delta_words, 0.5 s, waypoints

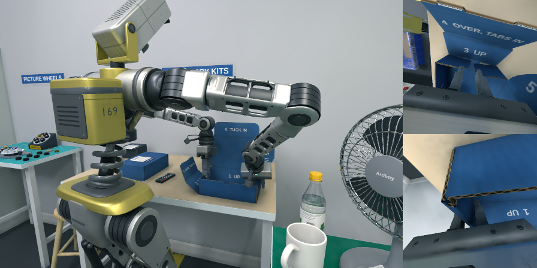R 233 378 852, 27 82 51, -94 11 33, 21. L 17 340 908, -1 100 -7, 35 7 93, 27. Base. Camera 415, 0 19 98, 100 1 0

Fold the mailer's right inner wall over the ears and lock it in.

R right 2 down 1 away 1 cw 1 close 9 L left 1 down 14 away 7 tipaway 1 open 1 B500500500
